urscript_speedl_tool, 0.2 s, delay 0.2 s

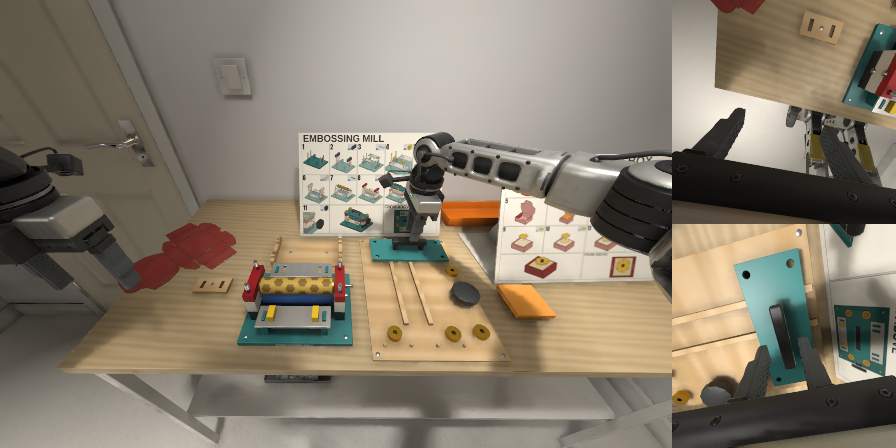R 195 361 445, 0 100 1, 1 -1 100, 34. L -336 249 201, 0 100 0, 100 0 1, 87. Base. Head 0 37. Camera 440, 0 61 80, 100 0 0

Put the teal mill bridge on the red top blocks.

speedl(in_tool([0.004, 0.000, 0.067, 0.00, 0.00, 0.00]), a=5) # right
rq_move(177) # right
speedl(in_tool([0.000, 0.000, 0.000, 0.00, 0.00, 0.00]), a=5) # left
rq_move(54) # left
set_base([0.000, 0.000, 0.00])
set_head([0.00, 0.00])
